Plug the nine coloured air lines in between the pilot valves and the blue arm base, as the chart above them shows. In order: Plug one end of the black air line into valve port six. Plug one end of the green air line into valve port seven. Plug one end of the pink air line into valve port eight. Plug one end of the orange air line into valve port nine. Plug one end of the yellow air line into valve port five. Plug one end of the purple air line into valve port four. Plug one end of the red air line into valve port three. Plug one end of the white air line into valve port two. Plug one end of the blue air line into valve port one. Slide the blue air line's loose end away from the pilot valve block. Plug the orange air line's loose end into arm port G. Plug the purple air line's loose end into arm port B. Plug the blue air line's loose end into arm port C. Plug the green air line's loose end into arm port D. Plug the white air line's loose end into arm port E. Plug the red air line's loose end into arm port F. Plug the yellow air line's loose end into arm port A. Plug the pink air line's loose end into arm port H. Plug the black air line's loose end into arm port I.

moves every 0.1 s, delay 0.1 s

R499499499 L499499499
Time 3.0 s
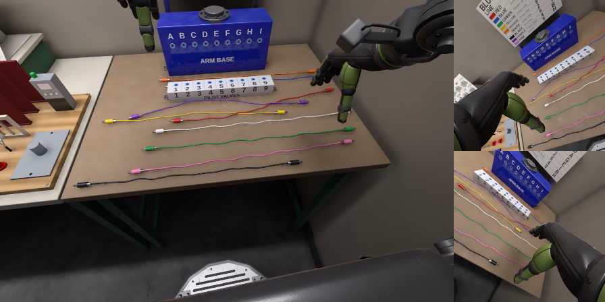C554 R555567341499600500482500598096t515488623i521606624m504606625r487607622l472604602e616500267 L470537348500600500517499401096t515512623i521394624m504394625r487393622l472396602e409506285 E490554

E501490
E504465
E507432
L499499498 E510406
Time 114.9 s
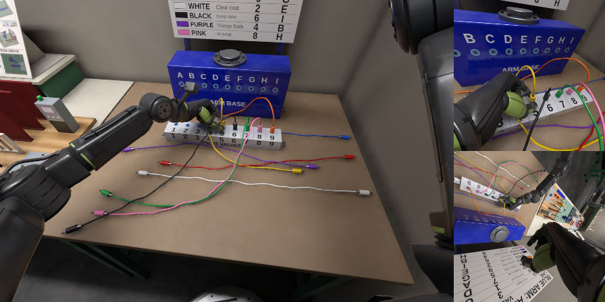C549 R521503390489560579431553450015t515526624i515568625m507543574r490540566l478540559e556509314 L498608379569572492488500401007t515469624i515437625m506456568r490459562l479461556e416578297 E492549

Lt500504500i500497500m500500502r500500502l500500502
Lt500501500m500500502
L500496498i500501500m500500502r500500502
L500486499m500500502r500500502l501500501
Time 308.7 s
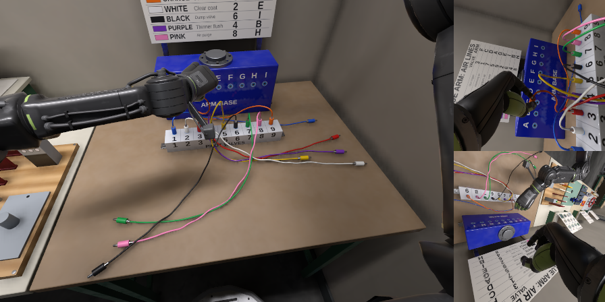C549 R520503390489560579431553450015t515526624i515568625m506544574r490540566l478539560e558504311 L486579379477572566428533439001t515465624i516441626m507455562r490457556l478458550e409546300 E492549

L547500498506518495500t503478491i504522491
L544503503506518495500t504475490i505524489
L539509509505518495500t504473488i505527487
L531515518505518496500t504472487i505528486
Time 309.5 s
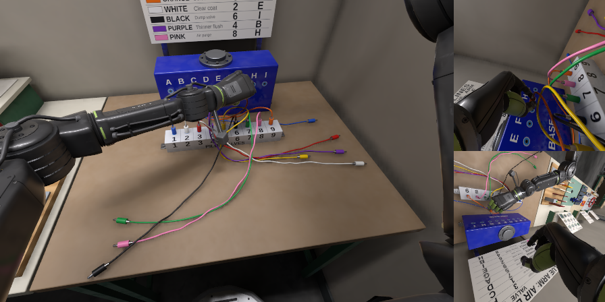C549 R520503390489560579431553450015t515526624i515568625m506544574r490540566l478539560e558505311 L517589392521561576414549485000t515463624i517442626m507455562r490457556l478458550e425559306 E492549

L499505513
L498502507t504476490i504525489
Lt503484494i502517493
Lt503487496i502513495
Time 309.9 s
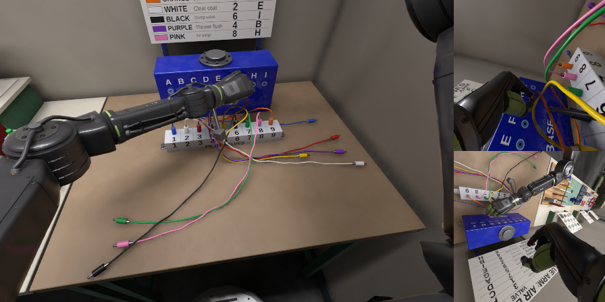C549 R520503390489560579431553450015t515526624i515568625m506544574r490540566l478539560e558504311 L517592398524560577414550488001t515464624i516442626m507455562r490457556l478458550e431560307 E492549

L499499499
hold
hold
hold
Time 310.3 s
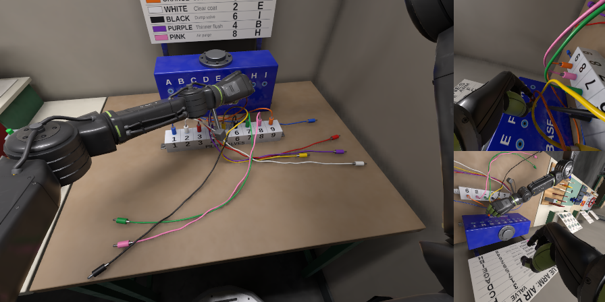C549 R520503390489560579431553450015t515526624i515568625m506544574r490540566l478539560e558504311 L517592398524560577414550488002t516465625i516441626m507455562r490457556l478458550e431561307 E492549

hold
hold
L498499498
hold
hold
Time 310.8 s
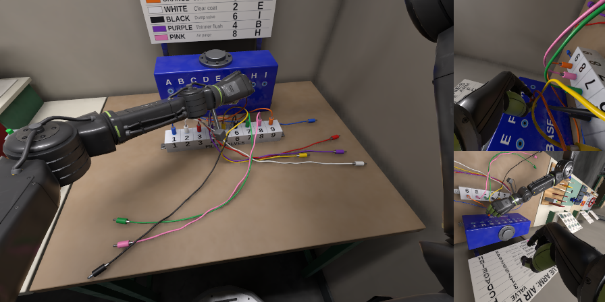C549 R520503390489560579431553450015t515526624i515568625m506544574r490540566l478539560e558504311 L517592398524560577414550488002t516465625i516441626m507455562r490457556l478458550e431561307 E492549

hold
hold
hold
L498497503
L497495507
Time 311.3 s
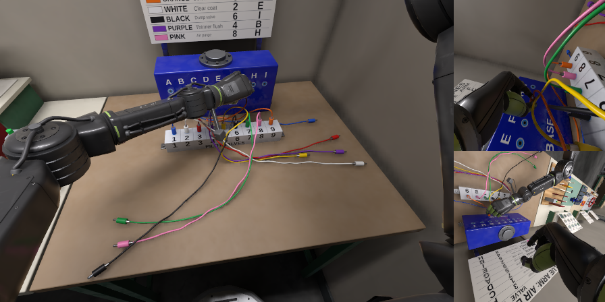C549 R520503390489560579431553450015t515526624i515568625m506544574r490540566l478539560e558504311 L517592398524560577414550488002t516465625i516441626m507455562r490457556l478458550e430561307 E492549

L497495508
L498496507
L498497504
hold
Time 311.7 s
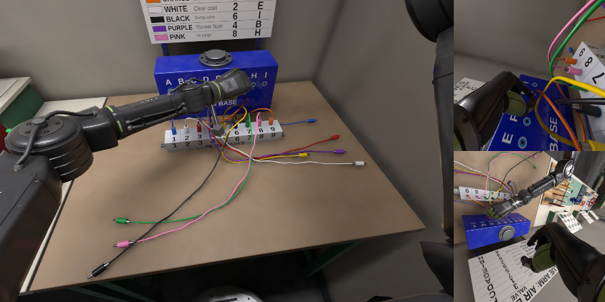C549 R520503390489560579431553450015t515526624i515568625m506544574r490540566l478539560e558504311 L516591401524560577414550488002t516465625i516441626m507455562r490457556l478458550e433558308 E492549

hold
hold
Lt501486495
hold
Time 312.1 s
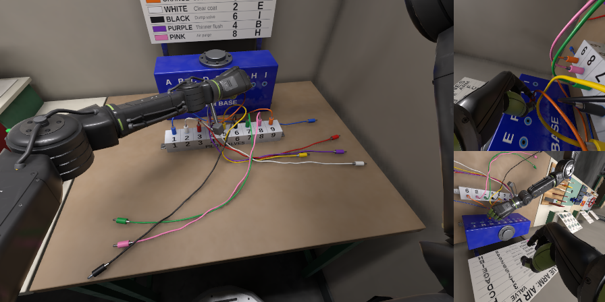C549 R520503390489560579431553450015t515526624i515568625m506544574r490540566l478539560e558504311 L516590402524560577414550488002t516465625i516442626m507455562r490457556l478458550e433558308 E492549

hold
hold
hold
hold
L499499500
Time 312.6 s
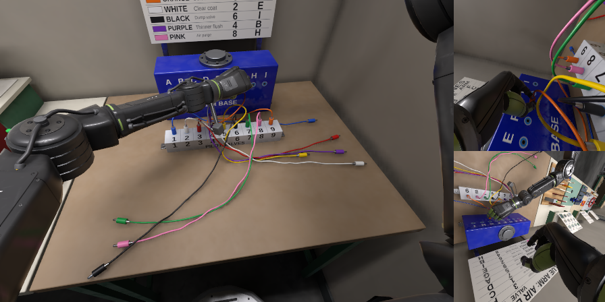C549 R520503390489560579431553450015t515526624i515568625m506544574r490540566l478539560e558504311 L516590402524560577414550488001t515464624i516441626m507455562r490457556l478458550e433558308 E492549

hold
L499499501
L499499501
L499499501
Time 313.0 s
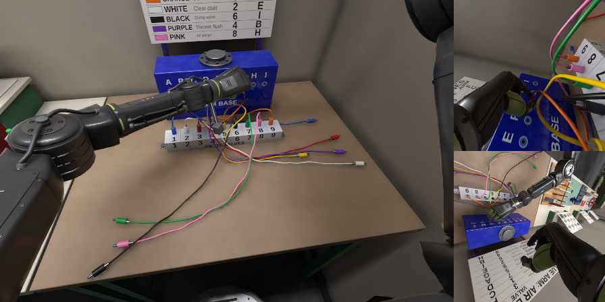C549 R520503390489560579431553450015t515526624i515568625m506544574r490540566l478539560e558504311 L515591403524560577414550488001t515464624i516441626m507455562r490457556l478458550e434558308 E492549

L498499502
L498499503
L497498503
L497498502
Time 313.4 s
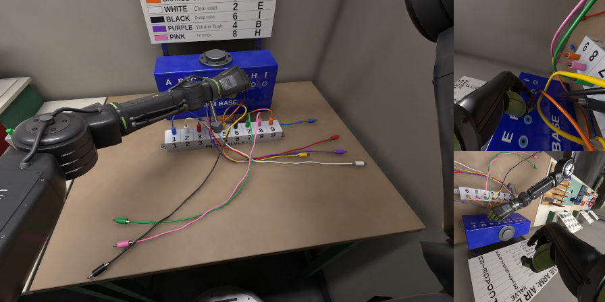C549 R520503390489560579431553450015t515526624i515568625m506544574r490540566l478539560e558505311 L515591404524560577414550488001t515464624i516441626m507455562r490457556l478458550e435557308 E492549

L498499501t501484494i502516494
R499500498 Lt502481493i503519493
Lt502478492i504522491
Lt502476490i504524489
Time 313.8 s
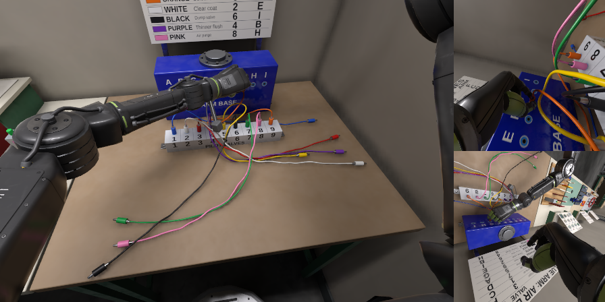C549 R520503390489560579432553450015t515526624i515568625m506544574r490540566l478539560e558505312 L515590405525560576414550488001t516464624i516441626m507455562r490457556l478458550e436557308 E492549

Lt503473489i505527488
L498500501t503472488i505528487
L496500506
L494501511
